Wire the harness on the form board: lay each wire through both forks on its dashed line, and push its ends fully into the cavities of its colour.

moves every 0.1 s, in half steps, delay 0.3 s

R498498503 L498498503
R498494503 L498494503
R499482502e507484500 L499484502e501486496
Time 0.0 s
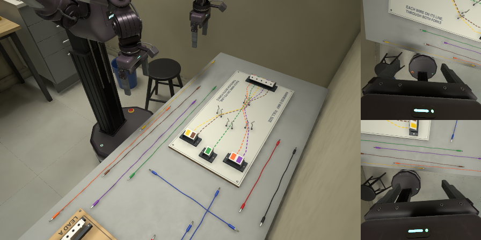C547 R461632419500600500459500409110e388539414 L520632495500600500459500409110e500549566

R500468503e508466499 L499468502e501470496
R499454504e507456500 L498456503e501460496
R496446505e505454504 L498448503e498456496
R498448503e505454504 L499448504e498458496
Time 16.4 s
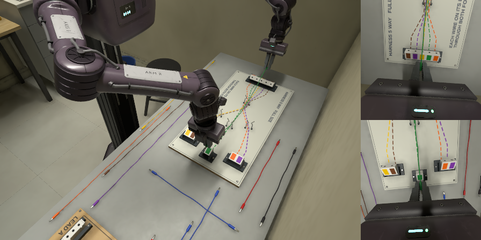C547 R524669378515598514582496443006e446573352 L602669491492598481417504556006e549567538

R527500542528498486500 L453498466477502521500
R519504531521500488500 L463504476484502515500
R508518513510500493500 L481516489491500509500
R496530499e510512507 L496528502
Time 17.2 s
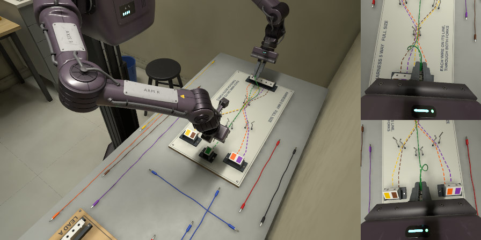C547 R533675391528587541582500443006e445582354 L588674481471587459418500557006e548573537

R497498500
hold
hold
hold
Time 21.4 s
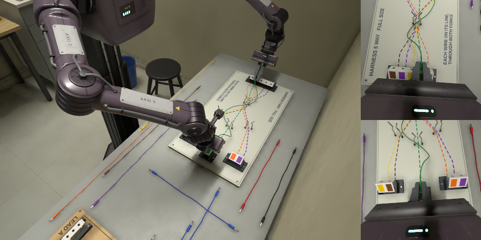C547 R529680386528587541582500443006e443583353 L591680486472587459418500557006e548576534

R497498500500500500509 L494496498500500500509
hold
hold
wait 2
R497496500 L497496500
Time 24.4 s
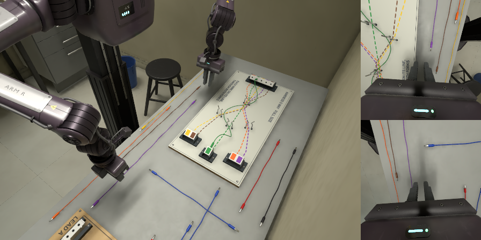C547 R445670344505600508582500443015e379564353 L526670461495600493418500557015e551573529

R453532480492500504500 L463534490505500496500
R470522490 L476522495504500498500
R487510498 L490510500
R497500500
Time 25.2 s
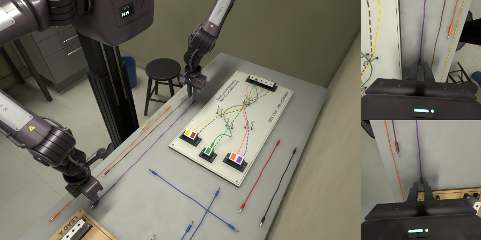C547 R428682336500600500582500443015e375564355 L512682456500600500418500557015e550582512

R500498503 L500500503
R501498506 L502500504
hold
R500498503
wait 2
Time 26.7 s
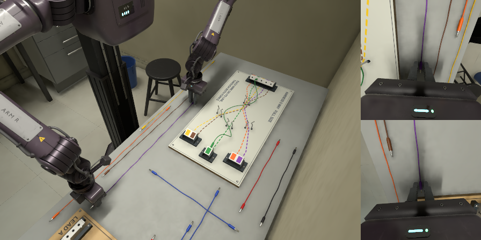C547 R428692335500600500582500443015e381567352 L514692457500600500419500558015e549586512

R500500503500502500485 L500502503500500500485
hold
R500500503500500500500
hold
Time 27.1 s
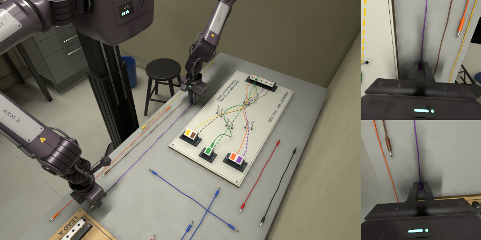C547 R428692335500600500582500443015e381567352 L513692457500600500419500558015e549586512

hold
hold
hold
hold
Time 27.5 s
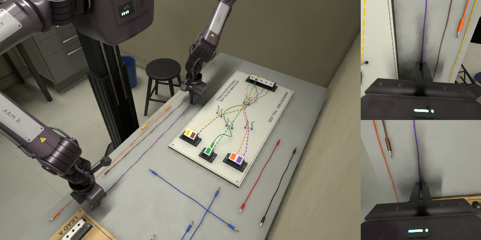C547 R428692335500600500582500442006e381567352 L513692457500600500419500558006e549586512

R504476505 L497476498
R506448509 L493450492
R511428513 L496430495
R517418517 L500420503e514458505
R533410516500498497500 L510412510500498500500e514450518
R547408514 L523410517499498502500e509444529
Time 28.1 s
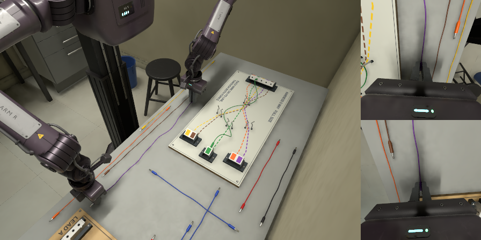C547 R429685336500600500582500442006e376564355 L513685456500600500419500558006e550582512

R558416515501498496500 L529416521499498502500e510430537
R565428516501498496500 L533428522499496502500e505436541
R573446516499496494500 L535446523499496502500e497460548
R576464518500496493500 L537464527499496502500e493478557
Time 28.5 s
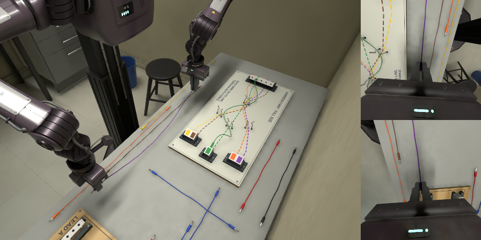C547 R437666339502600500582498443006e373562356 L516666458500600499418500557006e553569518

R585472520499496492500 L545474533496496502500e484482565
R593474521499496492500 L549476538496496502500
R601476522500496490500e574498467 L555478543496494502500
R605480522500496490500e580496472 L560480544497494500500
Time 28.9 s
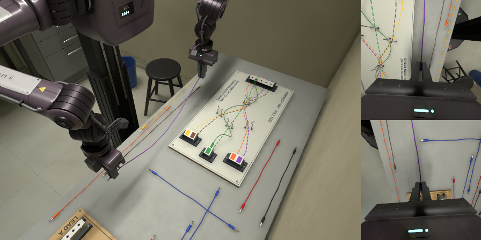C547 R454656342507600500584494446006e381563352 L524655463499600497416500555006e551562532

R607480519498496489500e582496476 L561482545497494500500
R606484521500494490500e586498481 L561484545496494502500
R603488521500494490500e584502487 L560488544496494502500
R605488522498496489500 L558490542496494502500
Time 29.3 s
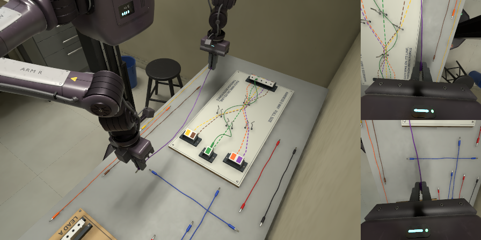C547 R477651347514599500585488448006e398562346 L537651472498600494414501551006e545560547

R601492522498496489500 L555494540497494500500
R596496521500496490500 L554496537497494500500
R595498520500496490500 L551498535497494500500
R595500520499496492500 L551500535497496500500e491494513
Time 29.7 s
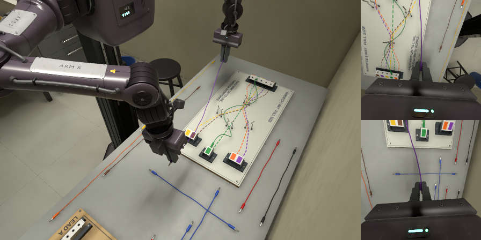C547 R500648351521598500585481452006e416563344 L550648481496600491412500547006e538561558

R598502522497496490500 L551502535497496500500
R601502524498496489500 L553502536496494502500
R601502524498496489500 L553504536496494502500
R597502524500496490500 L552502533497494500500
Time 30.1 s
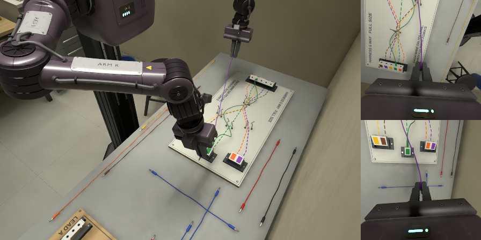C547 R522648355527596500586476454006e434564347 L562648489495599489410501544006e535560561

R591502522500496490500 L548502533497494500500
R583502519499496492500 L543502529497496500500
R570502516499496492500 L535502523499496502500
R557502514500496493500 L529502518
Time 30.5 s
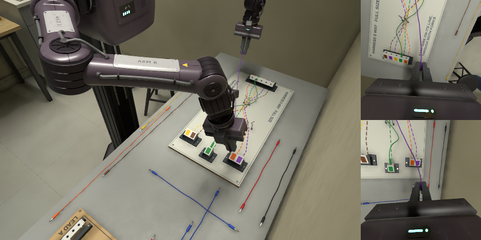C547 R545649361534594501585470457006e450567353 L575649497494599486408500540006e534561562

R539502508499498494500 L519500514498498499500
R522500507 L511500508498498499500
R508498503
R500498500
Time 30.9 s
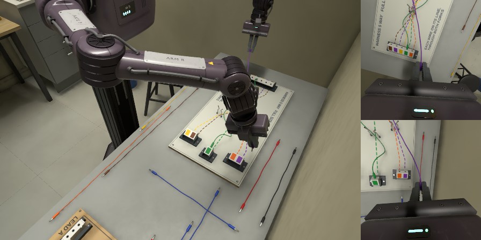C547 R560650364539592502585465460006e460568360 L583650502494599484407500537006e535561562

hold
hold
hold
hold
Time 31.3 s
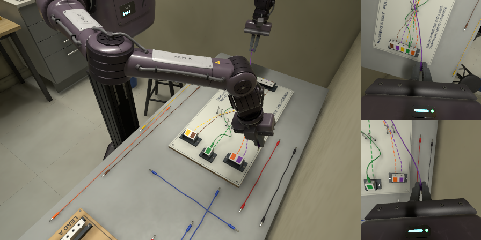C547 R563650365540592501584464460006e462569361 L584651503494598484407500537006e535561561

R494498501
R493498500 L496496499
hold
hold
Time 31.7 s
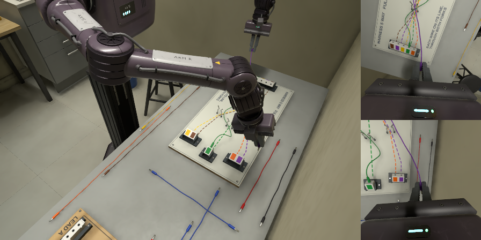C547 R563651365540592501584464460006e462569361 L584651503494598484407500537006e535561561

L497498498
hold
R496510499 L497510500
R496530499 L497530500
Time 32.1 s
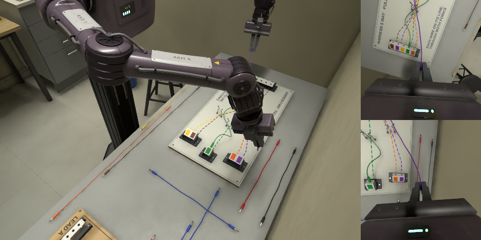C547 R562651365540592501584464460006e462569361 L584650502494598484407500537006e535561561

R496554499 L496554499
R497574500 L497572498
R497570500501500498500 L498570499
R497550500 L497552498500500500500e517510477
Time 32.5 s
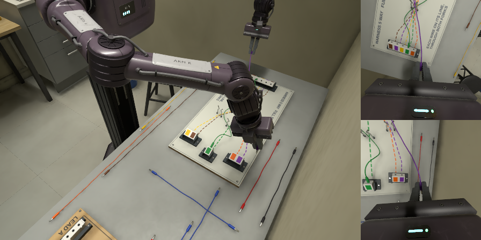C547 R562657365539592501584464460006e462572362 L584657502494598484407500537006e536562560

R496526509507502500500 L504526481493504502500e521504471
R491510526519506504500e517506517 L516508455485510507500
R492502539530508507500 L526500434481514509500
R495500544534508508500 L531498426479516512500
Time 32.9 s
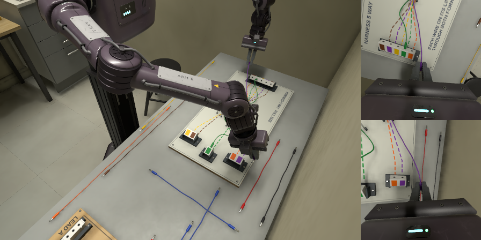C547 R562669366539592504584465459006e464578365 L584669501492598482407500538006e539564556

R494500545536508509500 L535496422476518512500
R493498547536508509500 L533496420476518512500
R491496543531508508500 L526498430479516512500
R491498533524506505500 L518498449484512508500
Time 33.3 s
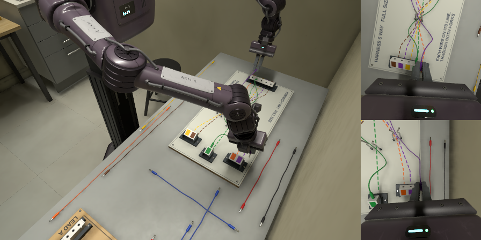C547 R562670375535591524583482447006e467580369 L592670485481593468413499549006e547567541

R491508519515502503500 L511506471490506503500
R489522505 L505522494
R490528497 L502532507
R489530495 L500532510
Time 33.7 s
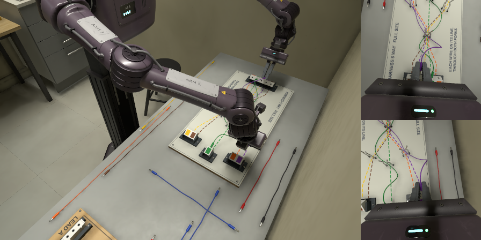C547 R561671381532587539581496441006e470582373 L597670473471587459418499557006e552572525

R490522497 L499520504
R490508497
L494498501
R492496501
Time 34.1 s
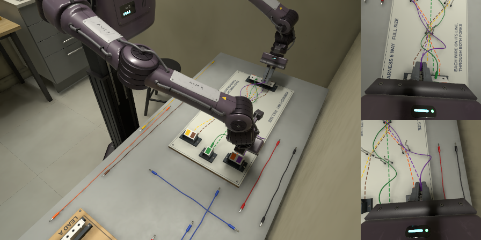C547 R560677380532586539581497442006e472585378 L599677475471587459418500557006e551576520

L494498501
hold
hold
hold
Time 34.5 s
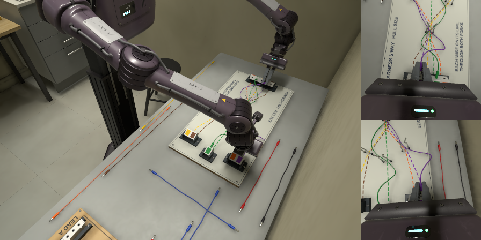C547 R560678380532586539581496442006e472585378 L599677475472587459418500557006e551576520

R489496505 L493496500
hold
hold
hold
hold
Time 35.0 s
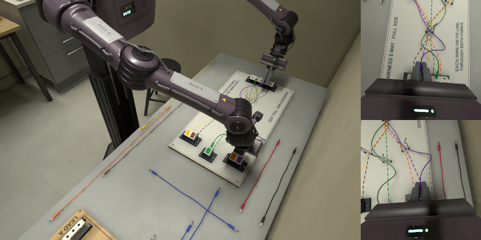C547 R560677380532587539581496442006e471585377 L598677475472587459418500557006e551576520

R490498500 L498500503
R488500496500502500500 L500500507
R486502492 L500502510
R486504492 L500502510
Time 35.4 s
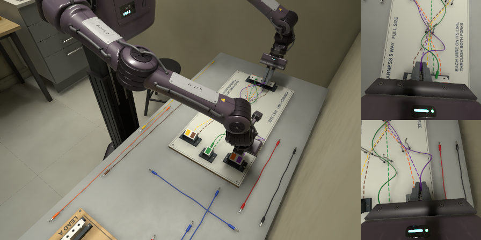C547 R560678380532587539581496442006e471585376 L599678475472587459418500557006e551576520

R485504494 L500504510
R486504495 L501504508
L500502507500500500500
hold
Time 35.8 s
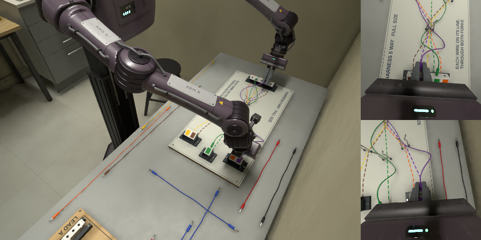C547 R558679378532586539581496441006e470586375 L600679477471587459418500557006e551578518

hold
R488504493 L500502507
R485506489 L503506512
R482508487 L505510516
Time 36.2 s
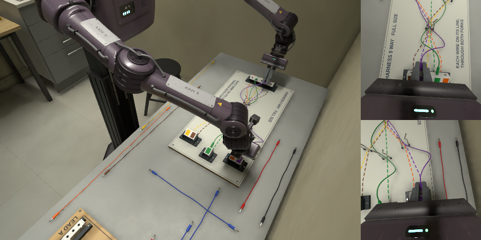C547 R558679378533586539581496441006e470586375 L600679477471586458418500557006e551578517

R480510483 L507510518
R479512482 L509512521
R478514479 L511514523
hold
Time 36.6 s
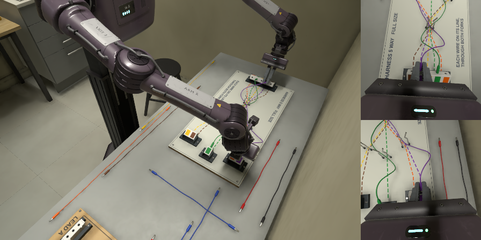C547 R557679377533585540581496442006e470587376 L601679478470585457418500558006e551580515

hold
R485508489 L503506512
R488504493 L501504508
R491500499 L498500503
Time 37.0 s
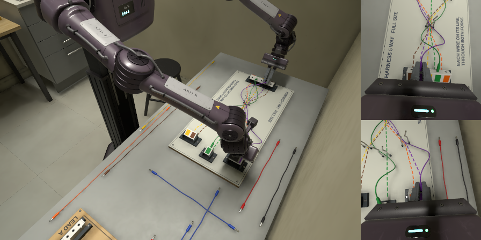C547 R557680377534585540581496442006e470587376 L601680479470585457418500558006e550582513

R493498502 L494496501
L494496498
R493496502
hold
